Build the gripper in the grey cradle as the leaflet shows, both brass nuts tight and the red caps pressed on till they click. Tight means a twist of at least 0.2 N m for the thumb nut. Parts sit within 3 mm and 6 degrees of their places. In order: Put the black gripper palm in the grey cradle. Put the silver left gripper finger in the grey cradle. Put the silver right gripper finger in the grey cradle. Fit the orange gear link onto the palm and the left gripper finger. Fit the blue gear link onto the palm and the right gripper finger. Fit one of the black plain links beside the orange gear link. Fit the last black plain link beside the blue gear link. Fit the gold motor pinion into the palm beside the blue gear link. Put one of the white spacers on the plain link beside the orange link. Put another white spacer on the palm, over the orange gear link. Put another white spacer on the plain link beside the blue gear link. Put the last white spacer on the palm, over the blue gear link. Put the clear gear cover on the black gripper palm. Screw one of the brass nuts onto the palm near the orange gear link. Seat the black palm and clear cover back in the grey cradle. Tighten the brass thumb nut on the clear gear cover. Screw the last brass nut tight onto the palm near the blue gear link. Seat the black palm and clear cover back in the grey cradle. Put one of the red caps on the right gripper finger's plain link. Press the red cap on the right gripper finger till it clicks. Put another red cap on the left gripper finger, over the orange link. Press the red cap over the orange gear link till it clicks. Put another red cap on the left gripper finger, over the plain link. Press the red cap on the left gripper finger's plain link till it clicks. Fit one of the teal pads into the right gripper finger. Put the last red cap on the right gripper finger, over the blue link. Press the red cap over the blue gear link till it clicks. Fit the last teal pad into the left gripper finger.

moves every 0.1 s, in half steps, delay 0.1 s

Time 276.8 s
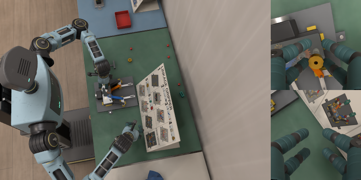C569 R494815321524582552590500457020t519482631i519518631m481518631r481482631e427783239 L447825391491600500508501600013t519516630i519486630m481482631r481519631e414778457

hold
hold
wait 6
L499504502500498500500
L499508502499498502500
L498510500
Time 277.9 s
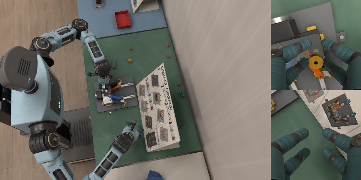C569 R494815321524582552590500457020t519482631i519518631m481518631r481482631e427783239 L447825391491600500508501600013t519516630i519486630m481482631r481519631e413778457

L498508500
hold
hold
hold
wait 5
L497500503501520498500
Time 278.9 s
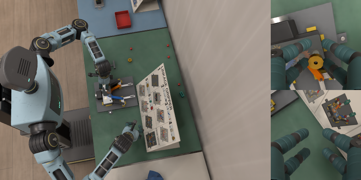C569 R494815321524582552590500457020t519482631i519518631m481518631r481482631e427783239 L447827391490599499507501600013t519516630i519486630m481482631r481519630e413778457

L498500507501544496500t500497499i500505498m500509497r500491498
L501500512501582496500t500492497i500511495m500516494r500485495
L504500516501612498500t500491497i500514494m500519492r500481493
L508500517501634498500
L512498516500644500500i500505498
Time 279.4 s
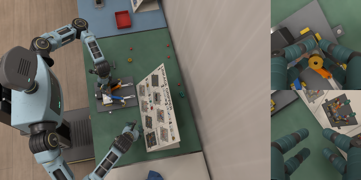C569 R494815321524582552590500457020t519482631i519518631m481518631r481482631e427783239 L447827393492600502534501594002t519511628i519492627m481482631r481518630e414777457

L515498513500650500500t500499500i500502499m500516494r500484494
L517498510500650500500t500499500i500501500m500514495r500486495
L518500506500652500500t500501500i500499500m500513495r500487495
L519500502500652498500t500501500m500513495r500488495
L518500498500652498500i500498501m500512496r500489496e507472504
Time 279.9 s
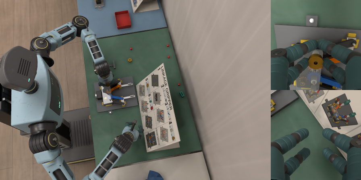C569 R494815321524582552590500457020t519482631i519518631m481518631r481482631e427783239 L451827395498600508599501513000t519509628i519495626m481482631r481518630e415773458

L517498492500650498500
L516498488500650498500t500499500i500502500m500514495r500486495
L513498485500650498500t500498499i500503498m500515494r500485494
L508500484500652498500
L506500482500652498500t500499500i500501499r500486495
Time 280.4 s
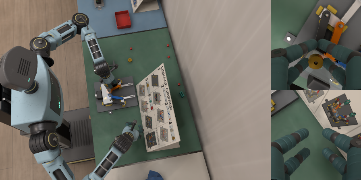C569 R494815321524582552590500457020t519482631i519518631m481518631r481482631e427783239 L454827394506600505562500421000t519510628i519495627m481482631r481518630e416768459

L501500479500652500500m500514495
L497498480500652500500
L491498482500652500500
L487500482498650500500r500487495
L484500485498650499500t500501500i500500501m500513495r500487496e502482501
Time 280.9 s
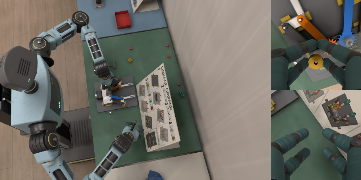C569 R494815321524582552590500457020t519482631i519518631m481518631r481482631e426783239 L455827390508600498473500404000t519509628i519495626m481483631r481518630e417765459

L483500488498650500500i500499501m500512496r500488496
L480500493500652500500
L478500495500652500500r500489496
L477500499498652500500r500488496
L478500503498644500500i500501499m500513495
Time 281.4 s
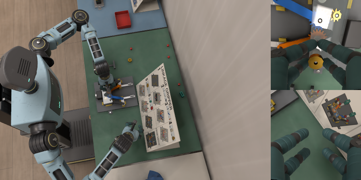C569 R494815320524582552590500457020t519482631i519518631m481518631r481482631e426783239 L452827387502600492401500484000t519510628i519494627m481482631r481518630e418762460

L483500504498606500500t500499500r500487495
hold
hold
hold
Lr500488496
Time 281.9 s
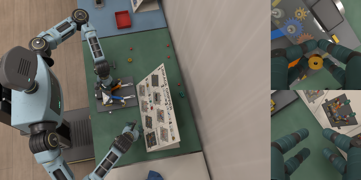C569 R494815321524582552590500457020t519482631i519518631m481518631r481482631e427783239 L449827387496600492412500548000t519510628i519495626m481482631r481518630e418761460

hold
Lt500501500i500499500m500512495
Lt500504501i500495502m500508497r500493498
Lt500511503i500487504m500499500r500501500
Lt500514503i500482505m500493501r500507501
Lt500512502i500484503m500492501r500508501
